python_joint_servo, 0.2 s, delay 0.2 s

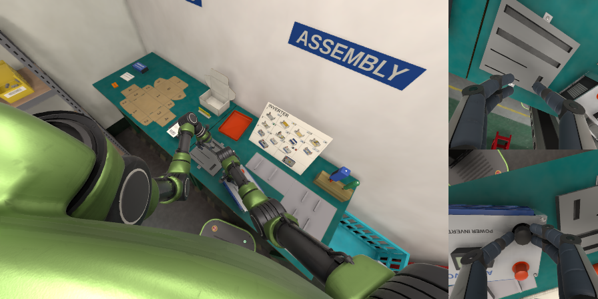R joints -47 23 53 -8 -107 -16, 405 111 87, 5 12 -99, 47 87 13, 25, tips 0 -23 144, 12 19 146, -12 19 147. L joints 20 12 78 39 -101 77, 516 307 149, 0 -1 -100, 5 -100 1, 30, tips 0 24 146, 12 -23 146, -12 -23 146. Torso joints 810. Base. Camera 94 26 1015, 45 17 -87, 36 -93 0
right.servo_j([-0.815, 0.402, 0.918, -0.141, -1.873, -0.272])
right.gripper.move(0.025)
right.move_thumb(0.000, -0.023, 0.144)
right.move_index(0.012, 0.019, 0.146)
right.move_middle(-0.012, 0.019, 0.147)
left.servo_j([0.349, 0.215, 1.354, 0.682, -1.760, 1.343])
left.gripper.move(0.030)
left.move_thumb(0.000, 0.024, 0.146)
left.move_index(0.012, -0.023, 0.146)
left.move_middle(-0.012, -0.023, 0.146)
torso.move(0.810)
base.move(0.000, 0.000, 0.000)

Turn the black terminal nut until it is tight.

right.servo_j([-0.868, 0.349, 0.990, -0.461, -1.701, -0.909])
right.gripper.move(0.008)
right.move_thumb(0.000, -0.011, 0.140)
right.move_index(0.012, 0.009, 0.143)
right.move_middle(-0.012, 0.008, 0.143)
left.servo_j([0.349, 0.216, 1.353, 0.682, -1.760, 1.343])
left.move_thumb(0.000, 0.025, 0.145)
left.move_index(0.012, -0.023, 0.147)
left.move_middle(-0.012, -0.023, 0.147)
